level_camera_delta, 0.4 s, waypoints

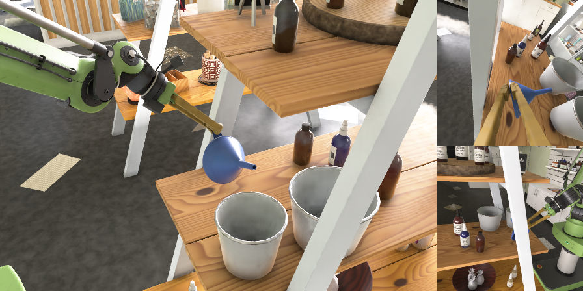R -16 507 809, 74 67 11, 50 -42 -75, 1. Camera 656, -1 57 82, 100 1 0

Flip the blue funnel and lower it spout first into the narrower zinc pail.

R546483474551498527499
